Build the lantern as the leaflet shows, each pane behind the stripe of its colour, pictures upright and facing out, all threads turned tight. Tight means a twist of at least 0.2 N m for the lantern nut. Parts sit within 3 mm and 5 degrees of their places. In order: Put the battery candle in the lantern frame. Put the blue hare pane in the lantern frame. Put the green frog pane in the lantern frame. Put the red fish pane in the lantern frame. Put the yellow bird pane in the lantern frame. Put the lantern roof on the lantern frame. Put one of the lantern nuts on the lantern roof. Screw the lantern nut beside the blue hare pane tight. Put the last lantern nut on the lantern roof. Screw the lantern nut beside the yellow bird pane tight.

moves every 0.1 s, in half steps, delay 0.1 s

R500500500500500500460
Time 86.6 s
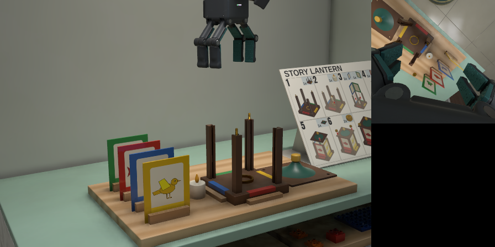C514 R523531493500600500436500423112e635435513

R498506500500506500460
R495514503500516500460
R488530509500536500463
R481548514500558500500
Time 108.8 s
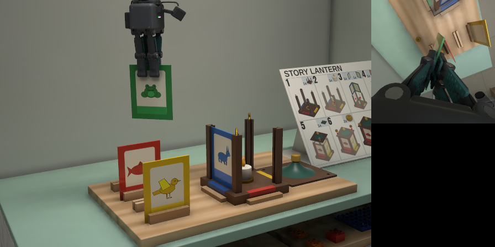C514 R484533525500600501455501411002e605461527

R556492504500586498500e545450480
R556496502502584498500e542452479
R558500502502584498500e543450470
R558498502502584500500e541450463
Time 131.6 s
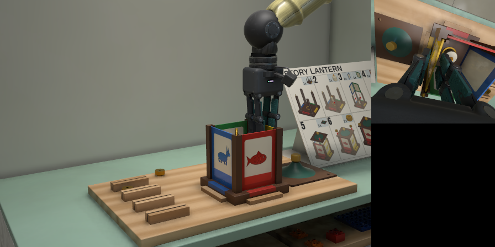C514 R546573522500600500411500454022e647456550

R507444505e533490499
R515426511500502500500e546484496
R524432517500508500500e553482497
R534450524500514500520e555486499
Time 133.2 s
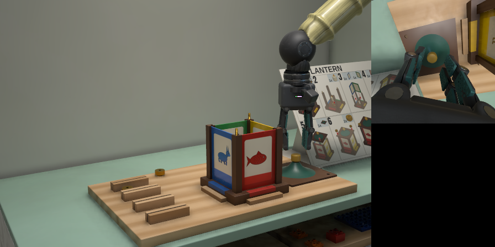C514 R570587541500600499400500504042e665456554

R500500500500500500500
R500500500
R500500500
R500508498
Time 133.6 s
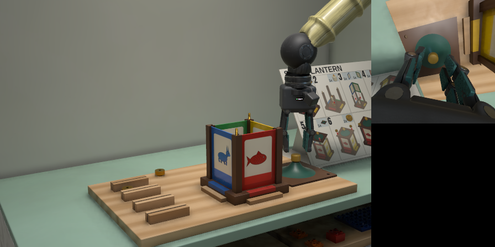C514 R570587541500600500400500504042e665456554

R500518498
R500524500
R500524500500502500500
R500524500
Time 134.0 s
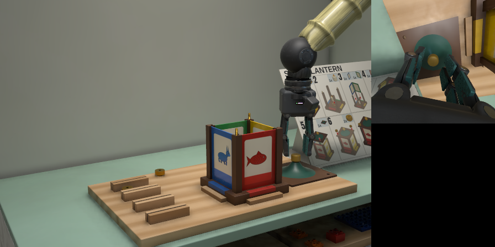C514 R570591541500600499400500504042e661457554

R500524498500500500500e487510507
hold
R500504500
hold
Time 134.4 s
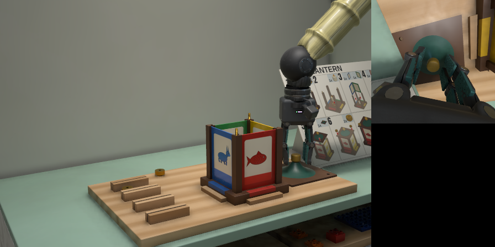C514 R570595541500600499400500505042e660459555

R500500498500500500460
R500500500500500500460
R500500500500500500463
hold
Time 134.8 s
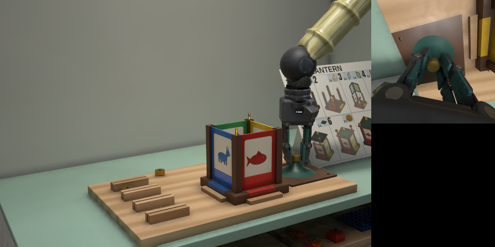C514 R570595541500600499400500505021e660459555

hold
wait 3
R500486500
R500468500
R498440498e535484491
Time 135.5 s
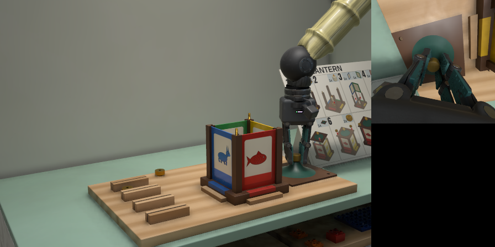C514 R570593541500600499400500505021e661457555

R497416497e544480487
R492398493e547474480
R488390490e540472475
R481390488e529472473
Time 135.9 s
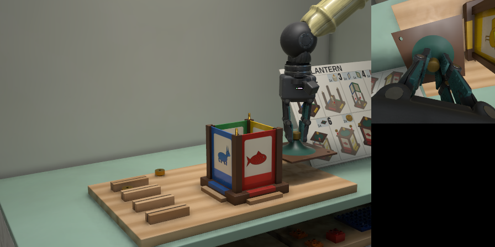C514 R569575540500600499400500505021e671452551

R476390485e521474473
R474390483e514474470
R476388483e510474469
R474388483e506474470
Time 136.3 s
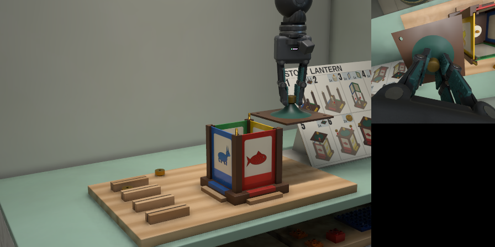C514 R564551537500600499400500504021e675446544

R473388481e502476471
R474390483e498478470
R474392483e495478468
R476404483e490480471
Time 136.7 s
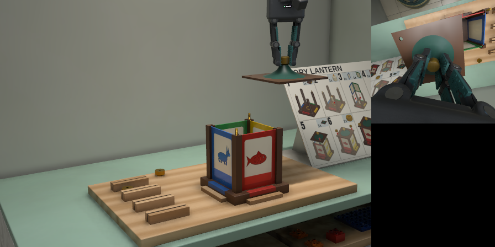C514 R559527533500600499400500504021e676441538

R476422483e484482475
R473450481e477486480
R474474483e474492485
R474492483e473496489
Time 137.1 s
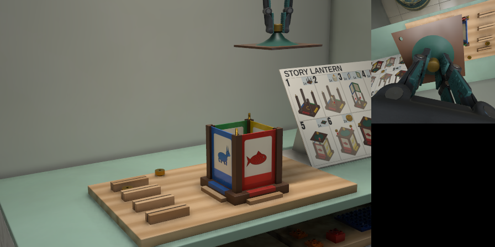C514 R554512529500600499400500504021e672438533

R474498483500496500500e474498495
R476500483500484500500e474504503
R476500483500470500500e476510511
R476500483500452500500e474520524
